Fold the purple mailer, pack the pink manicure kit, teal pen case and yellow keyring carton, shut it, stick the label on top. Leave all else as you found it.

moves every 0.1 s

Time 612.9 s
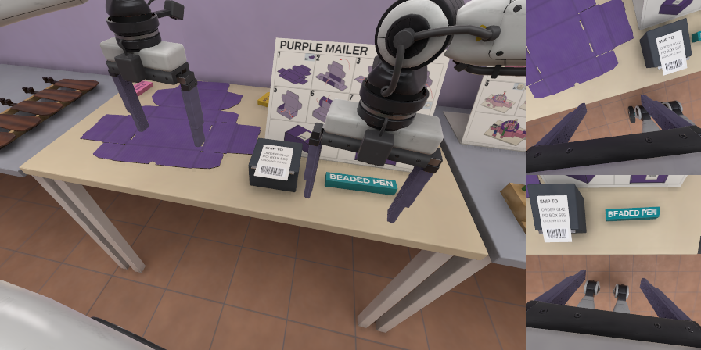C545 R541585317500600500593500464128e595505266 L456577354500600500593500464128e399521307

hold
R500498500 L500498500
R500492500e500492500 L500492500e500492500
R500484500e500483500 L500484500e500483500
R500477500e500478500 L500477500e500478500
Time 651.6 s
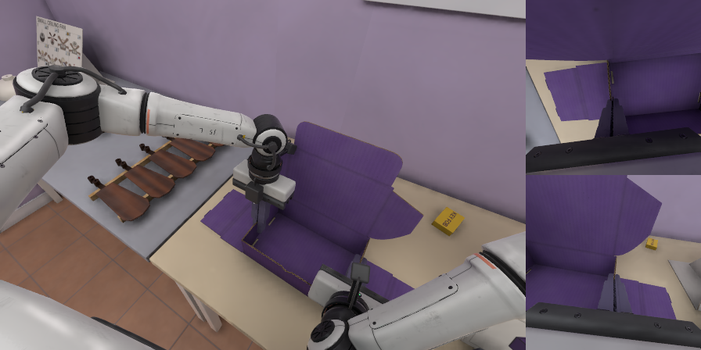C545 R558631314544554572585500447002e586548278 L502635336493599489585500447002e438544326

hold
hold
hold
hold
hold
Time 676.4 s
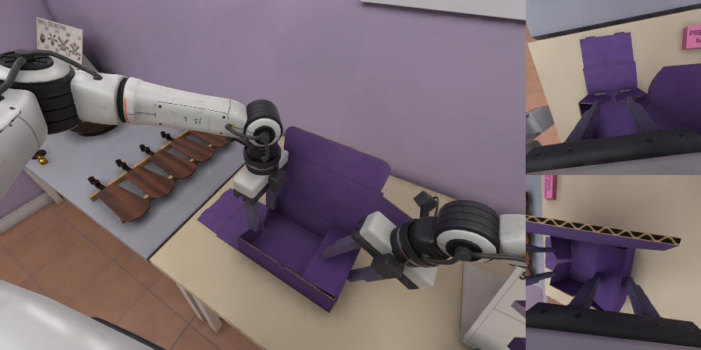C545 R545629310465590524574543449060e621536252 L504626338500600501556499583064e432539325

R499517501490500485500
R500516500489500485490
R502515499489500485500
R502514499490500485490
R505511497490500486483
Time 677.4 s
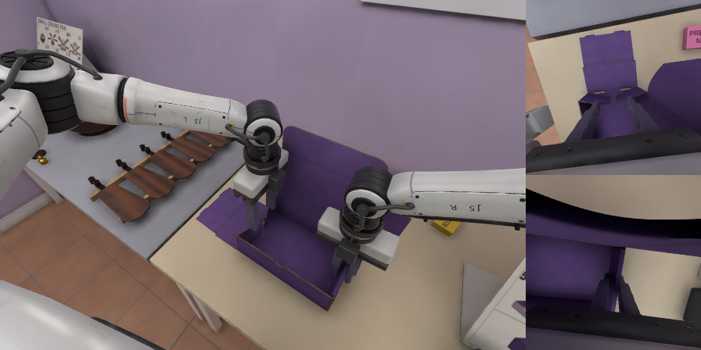C545 R549637308507600495582492443018e597534273 L504626338500600501556499583064e432539325

R504502497499500499491
R505500496500500501500
R504498497501500502500
R503497498501500502496e507493495
R503497499501500502500
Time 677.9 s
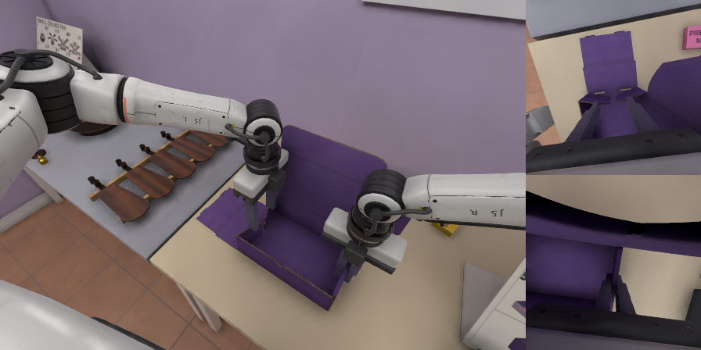C545 R549636307502600499582498443009e601532271 L504626338500600501556499583064e432539325

R503498499501500502500
R502498499501500502500
hold
hold
L499495498499500500481
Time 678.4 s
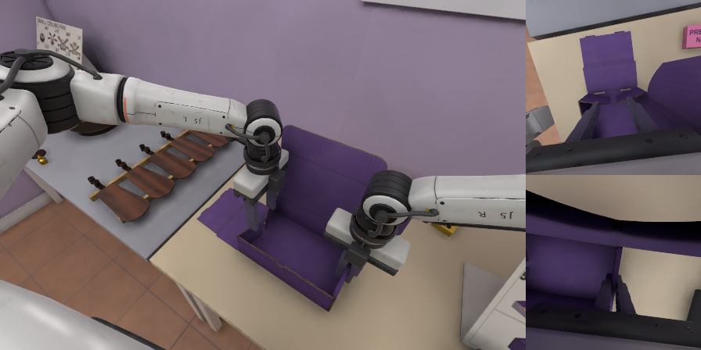C545 R549636307501600500582499443010e602531270 L504626338500600500556500583064e432539325

L502483494498499498460
L514477483496495491460
L526481471494491483460e482499496
L534489463492488478460e477507494
L538494459492487476463e477515493
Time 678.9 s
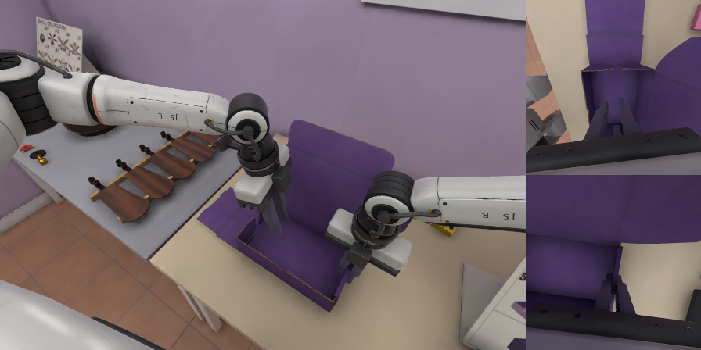C545 R550636307500600500582500443009e603531269 L516617324527596493543495590024e425539323

L539497457491487475500e481518493
L539497458491486474500e482521492
L538499459491486475500
L537499461491488476500
L532502466492490478500
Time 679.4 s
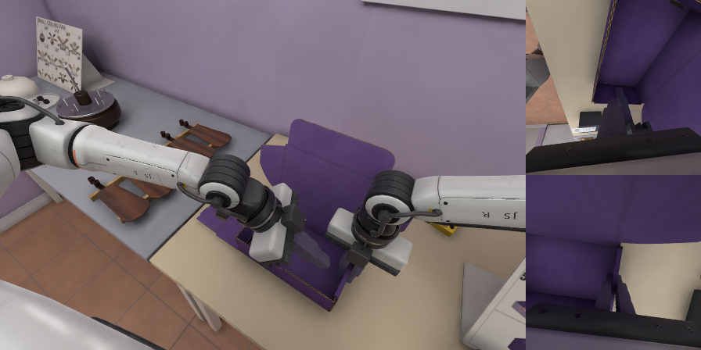C545 R550636307500600500582500443009e603531269 L536616303567573491517496598000e417551319

L525504472493491481500
R500500500 L517508480495493487500
L510512488498496493500
L505514495499499496500
L501514499
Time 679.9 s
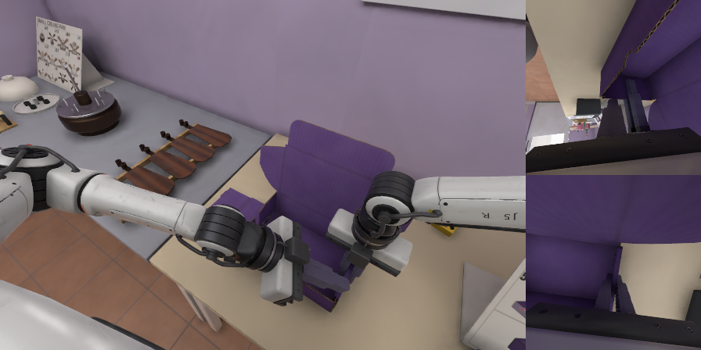C545 R550636307500600500582499443009e603531269 L543620295580560493508500600000e416567313

L499514501
L499513500
L499515501
L499517501500499503500
hold
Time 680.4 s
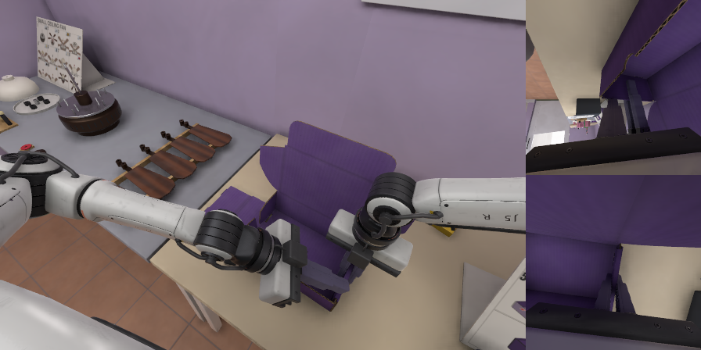C545 R550637307500600500582500443010e603532269 L543622295582558493508500600000e415569312

hold
L498511500e505499503
R498497500500501500517 L498505500
L499499500
R499498500500500500500 L500494500
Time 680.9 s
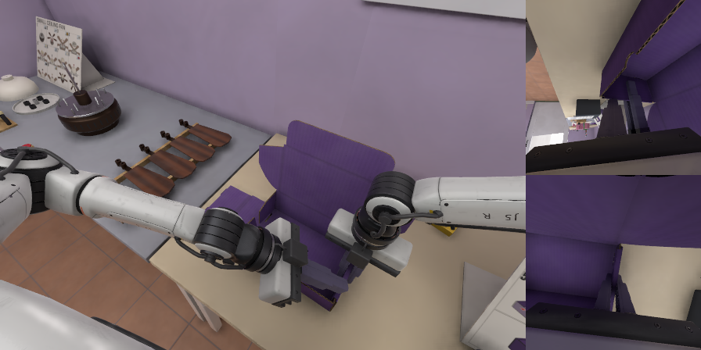C545 R550636307500600500582500443009e603531269 L542621295580560494508500600000e416568313

L501493500
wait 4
R500500500
hold
hold
L495491506501502503536
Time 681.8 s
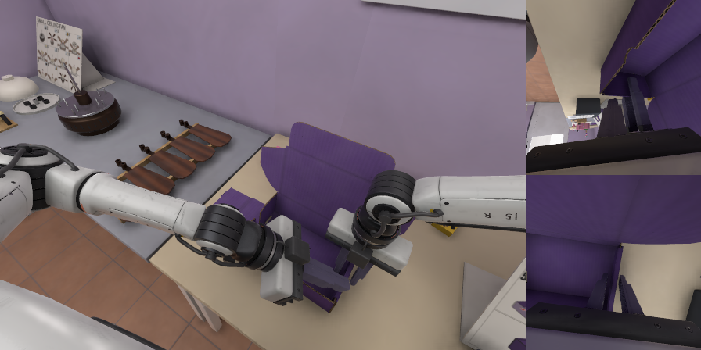C545 R550636307500600500582500443027e603531269 L543619295579560494508500600000e416567313

L488484513503504507540
L479489522505507513540
R500498500500500500497 L472497531506510518540
R500487501499500499500 L466500538507512522540
R501475501 L462501541508513524540
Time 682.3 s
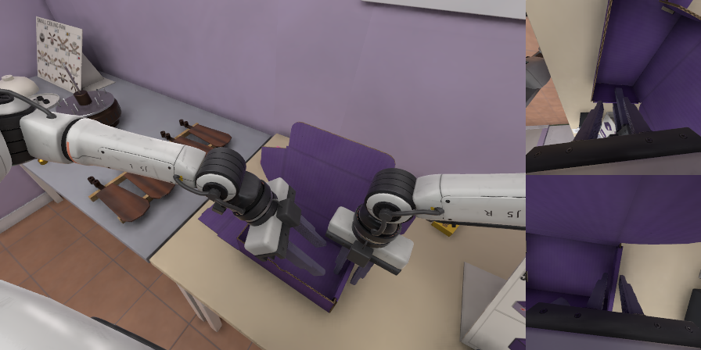C545 R550633307501600500582499443027e603530269 L530615308560579490523495597054e416547319

R500467501 L460503542509514524525
R500466501500500501500 L460504543509514524507e516477508
R500479500500500501477 L461505542508513524500
R500493500 L463505541508512523500
L467506536508510521500
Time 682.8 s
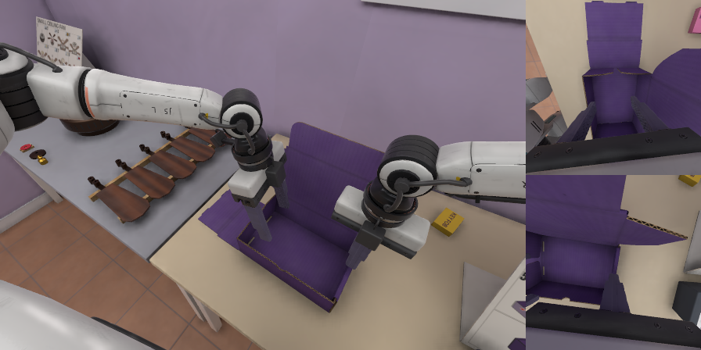C545 R550621307500600500582500443000e605523266 L509617331519598493548496588082e424536322

L473507531507509517500
L481511521505506512500
L489514512503503507500
L495514505
L498513501
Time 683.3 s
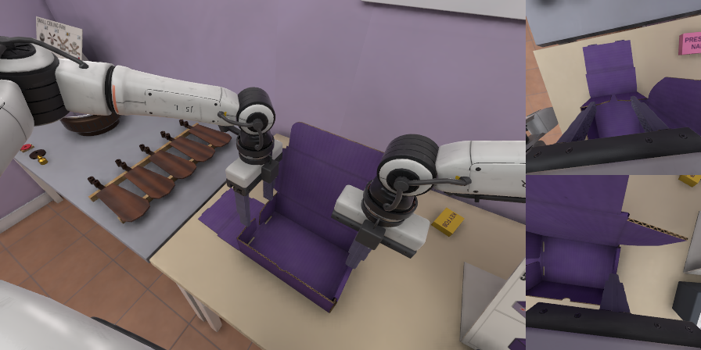C545 R550621307500600500582500443000e605523266 L500623340500600499557500582082e430536324

L500510501
L501508500500500500494
L501507499
R500502500 L501508499500500501489
R499507501 L502509498
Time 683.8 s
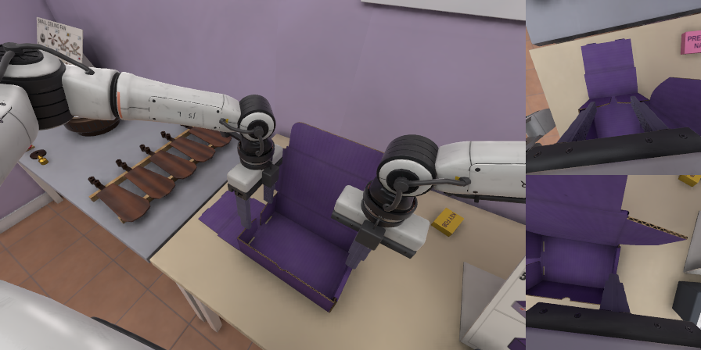C545 R550621307500600500582500443000e605523267 L501625341500600500557500582081e431537324

R498511502 L502510498499500500484
R499513502 L502509498
R500512501 L502508498
R501513500
R501515500
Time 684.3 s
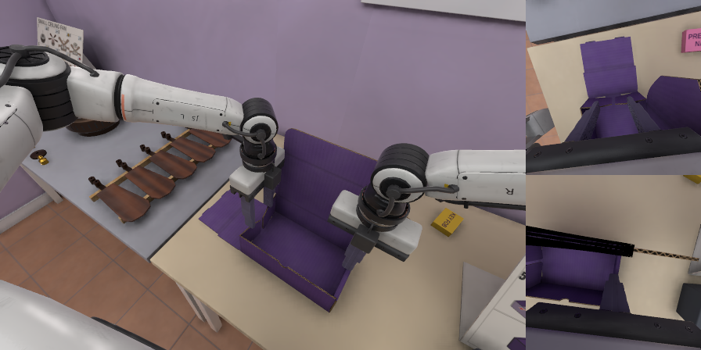C545 R549625308500600500582500443000e604526268 L502626341500600500557500582065e432538325

R501515500
hold
hold
R502511500 L499491497
R503508501 L497476497499502501467e493483498
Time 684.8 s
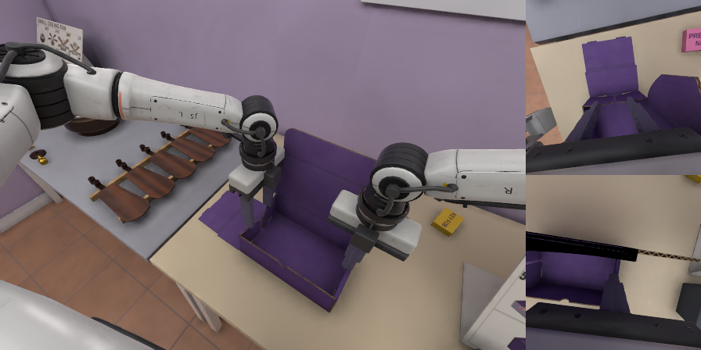C545 R549624308500600500582500443000e604526268 L502625339500600500557500582065e431537325

R503507501500501500500 L493478504500508500500
L487491510500516500460
L482499515499523500460
L480499518500527500460
L478500518500528500469
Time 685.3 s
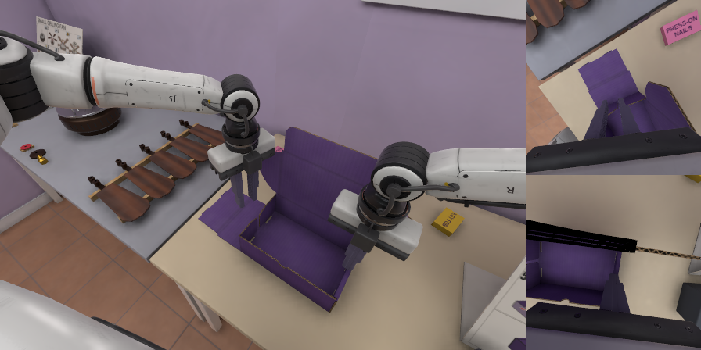C545 R549624308500600500582500443000e604526268 L493618345500600500583500555025e425533323

L478500518500528500500
L478502518500529501500
L478505519500529501500
L478509519500529500500
L478512519500529500500
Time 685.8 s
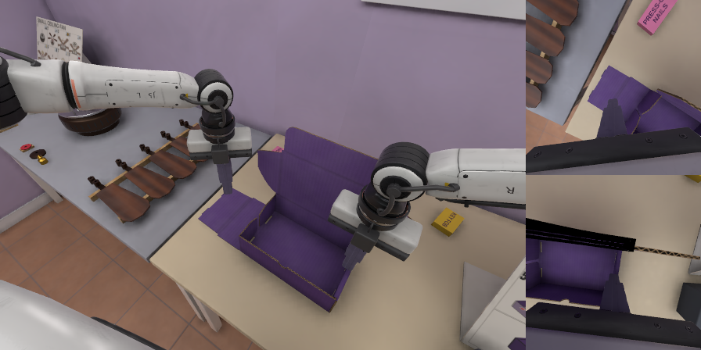C545 R549624308500600500582500443000e604526268 L482620354500600500600500510000e417535320

L477514518500529501500
L478514518500529501500
L478514518500528500500e494504498
L479515517500527500500e497503499
L483519515500523500500
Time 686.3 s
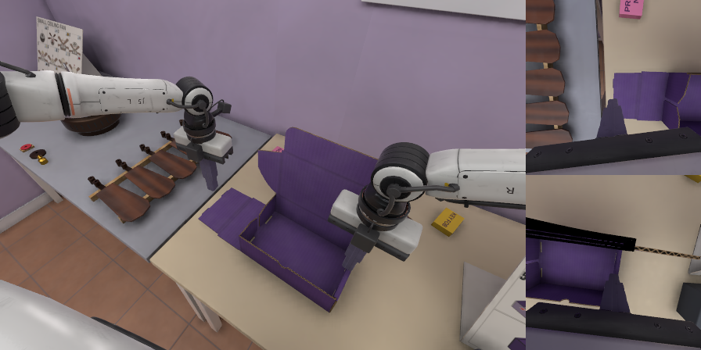C545 R549624308500600500582500443000e604526268 L469628364500600499589500454000e414538319

L487524512500518500500
L492525507501510500500
L497522503501504500500
L500513501
hold
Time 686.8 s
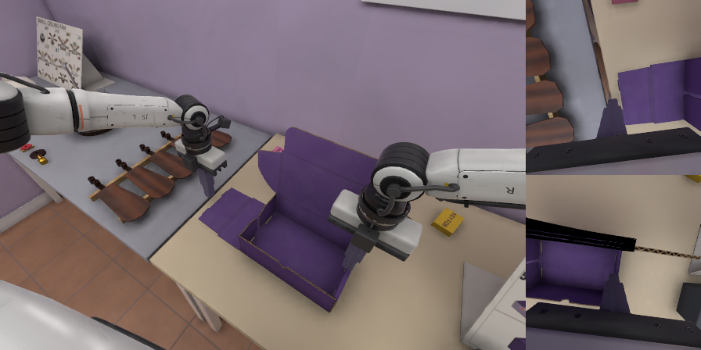C545 R549624308500600500582500443000e604526268 L465638366500600500582500443000e415543319

hold
hold
L501508499499500499510
L501515498498500498507
L501516499
L502512500
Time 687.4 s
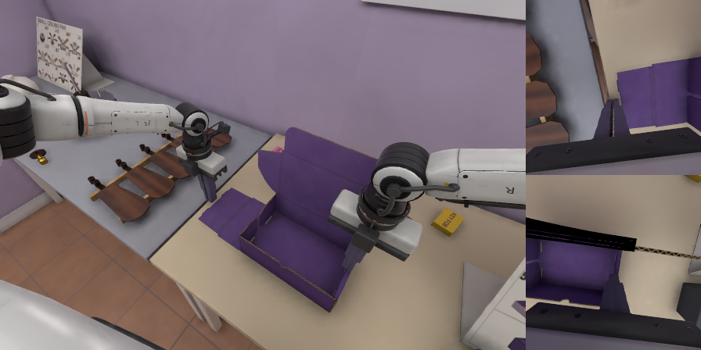C545 R549624308500600500582500443000e604526268 L466643366502600498582497443004e415546319

L502506499
L502503498500500500509
hold
L502503498
hold
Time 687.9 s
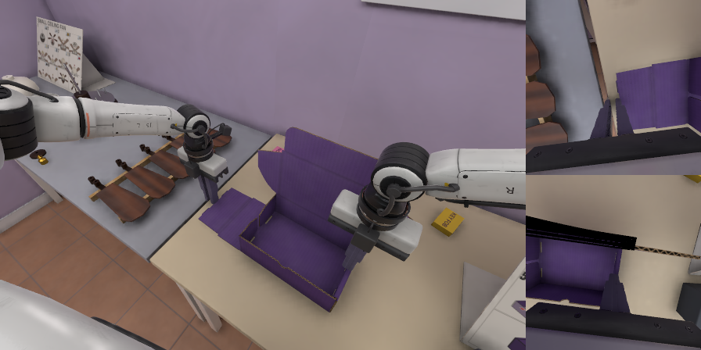C545 R549624308500600500582500443000e604526268 L466644366502600499582498443012e416546319

R503507501500500500500
L503499498499500499500
L504494498498500498500
L505489497497500497500
L506485497497500496500
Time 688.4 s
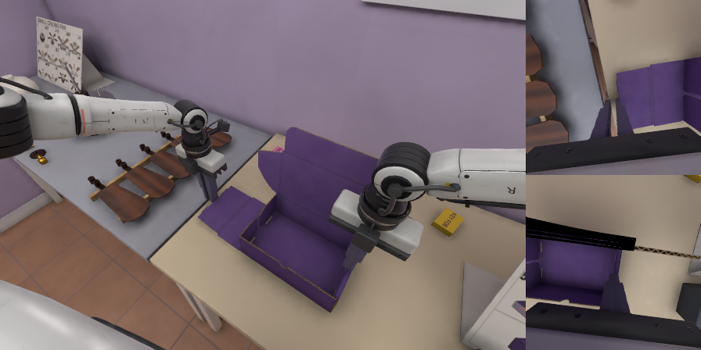C545 R549624308500600500582500443000e604526268 L466641365504600497582495443012e415545319

L510480494496500495500
L514476492495500493500
L519477488495500492500
L520479487495500493500
L511481494
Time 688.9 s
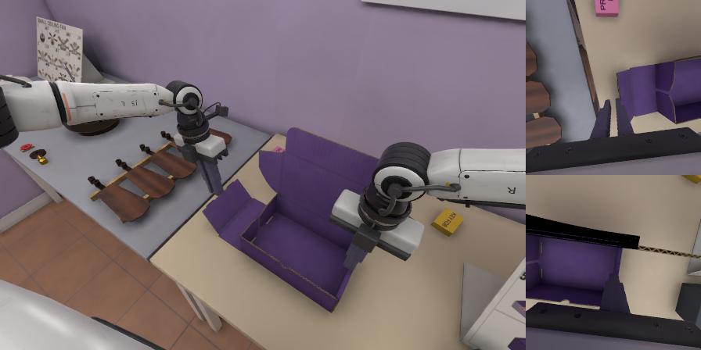C545 R550624308500600500582500443000e604526268 L473629361514599490581483444012e412542317

L498486503498501499488
L489499509501500502500
L484514511504500505500
L486524510505500506500
L492528507504499505500e508505504
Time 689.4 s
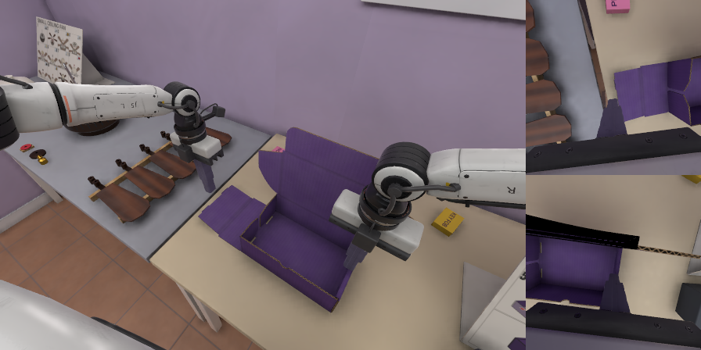C545 R550624308500600500582500443000e604526268 L467633365508600494582491443000e411543317

L497528502501495503500
L501525499498490499500
L504518496495488495500
L507508495493488492500
L508496494491488490500
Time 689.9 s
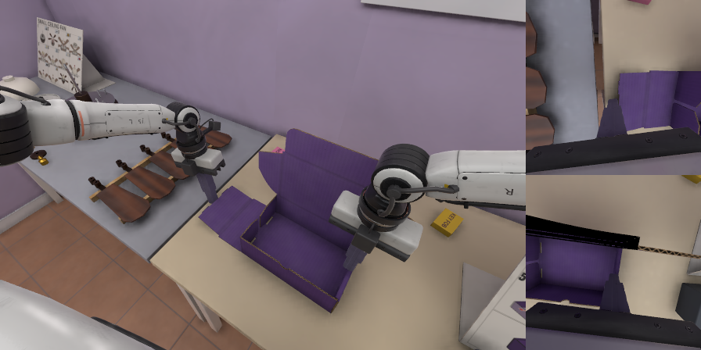C545 R550625308500600500582499443000e604526268 L468643363516598489590481461000e413548318

L509488494489488489500
L513484491487489489500
L517486488487490489510
L519494486490494490509
L517502487493498492528
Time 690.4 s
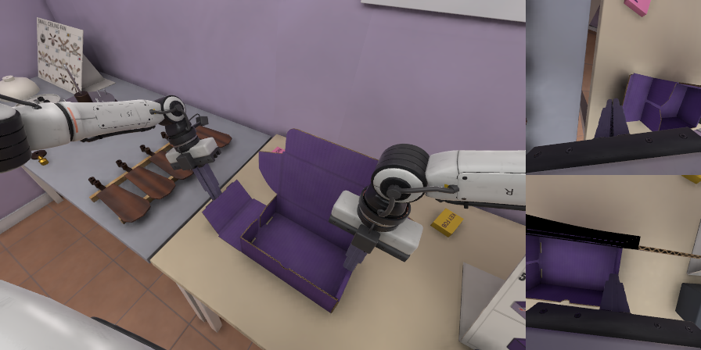C545 R550625308500600500582499443000e604526268 L474636358537589474589458482010e411550316

L512506489495500494500
L508506490497500496538
L506499491498500496500
L507489491497500495534
L517484486495501493500
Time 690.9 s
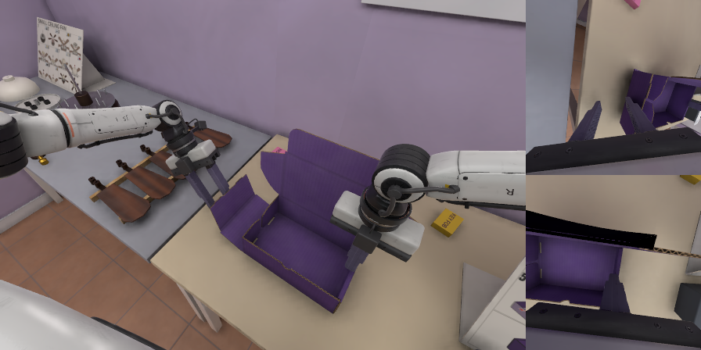C545 R551625308501600499582499442000e604526268 L478634354545584469585449485057e410552315

R497507501 L522485483494501492503
L522487483494500492500
L524489482494500493500
L526492481494501493500
L526495482495501493500e503503502
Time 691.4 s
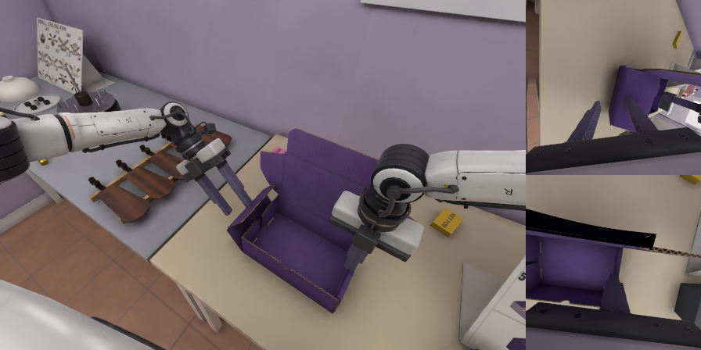C545 R550625308501600499582499442000e604526268 L489628346555574462578438491060e409554315

L516499488497501496500
L506501496499501499497
hold
hold
L499503499500500501500
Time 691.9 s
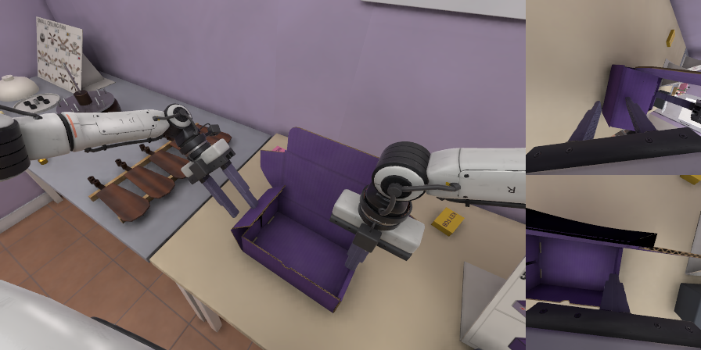C545 R550624308501600500582499442000e604525268 L493626343558570460574434492057e410553315

hold
hold
L499503500
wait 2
L508499497503503499500
L517495493505506498504
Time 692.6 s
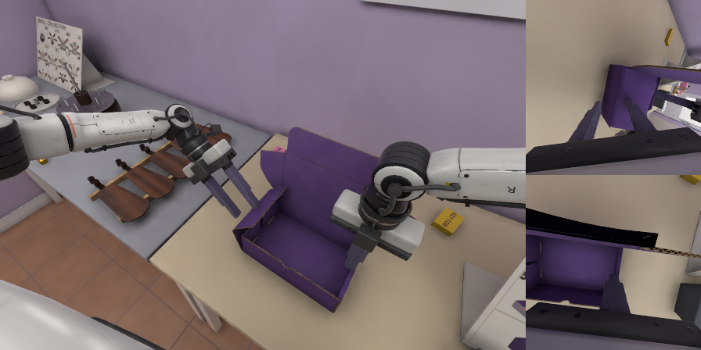C545 R550624308502600499582498442000e604525268 L496625341559571460573433489057e410553315

L520494493507508497500
L519495494508509497500
L518497494509510498500
L519501494510510499506
L517507495513510502500
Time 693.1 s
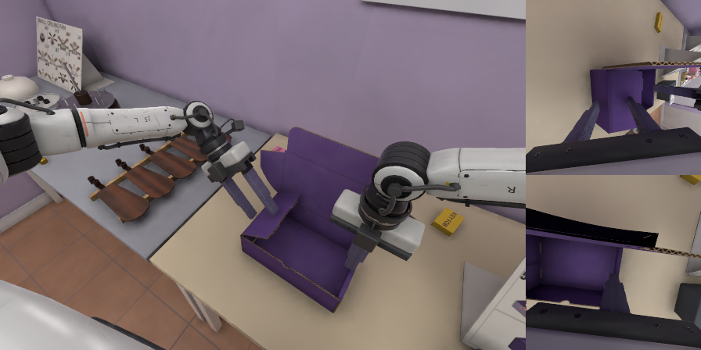C545 R550624308501600499582498442000e604525268 L505623338555574462568434468067e413552317

L512511497514510507500
L507513499512506511500
L503515499510502513493
L500515500510500514500e516486508
L499515501510500515489
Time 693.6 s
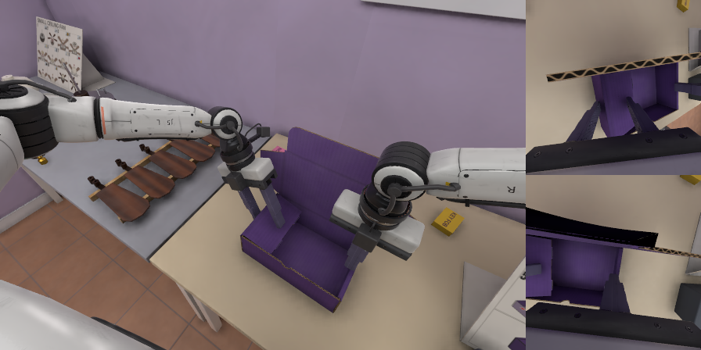C545 R550624308501600500582499442000e604525268 L508630337533592477576460448057e421547321

L499516502511500516500
L499517501511500516490
L497514502511500516500
L498513502510500515490
L495511504509500514490
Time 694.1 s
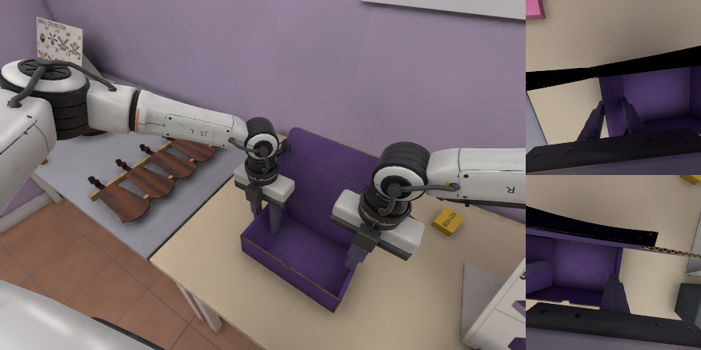C545 R550624308501600500582499442000e604525268 L507636339503600498582496443038e435541325

L495508504508500512490
L492505506506500509490
L493503505504500505490
L493502505502500504490
R500501501500500500510 L500501501500500500490
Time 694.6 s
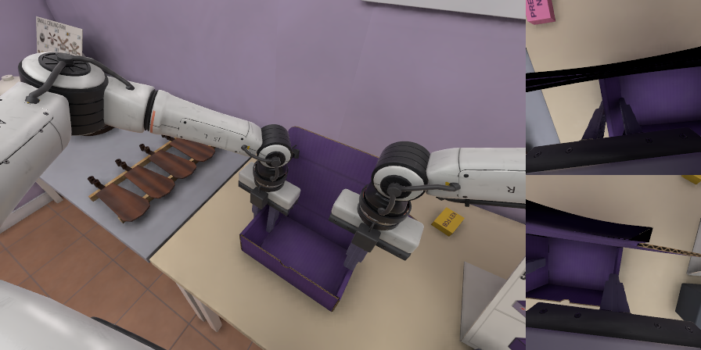C545 R550624308501600500582499443000e604525268 L505637340494600504582507443028e441540326

R502500501500500500505
R501501500500500500500 L501501499501500502490
L499501500502500502490
R500501500 L499502500501500502490
L499503500501500502490
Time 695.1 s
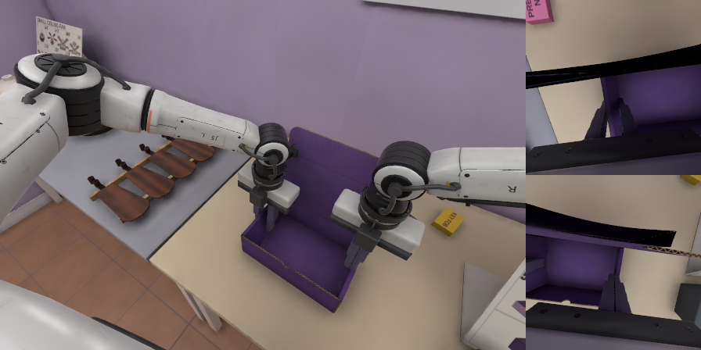C545 R550624308501600500582499443000e604525268 L505637340496600503582505443023e440540326

L499502500502500503490
L499502500502500503490
hold
hold
L496503502504500506500
